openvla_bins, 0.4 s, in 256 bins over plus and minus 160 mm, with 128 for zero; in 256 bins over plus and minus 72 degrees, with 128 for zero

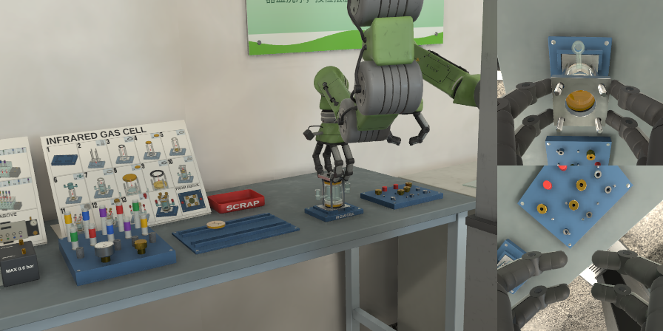R 440 -58 1502, 5 98 21, 95 2 -31, 22, tips 19 -19 131, 18 19 131, -18 19 131, -18 -19 131. L 235 26 1485, 5 98 22, -45 -17 88, 52, tips 19 35 146, 18 -34 146, -18 -34 146, -18 34 146. Base. Camera 467, -5 -98 -21

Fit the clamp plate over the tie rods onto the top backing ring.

128 128 128 128 128 128 43 128 128 128 128 128 128 128 128 128 128 128 128 128 131 129 128 128 128 75 128 134 130 128 118 132 128 118 132 128 138 131 128 128 128
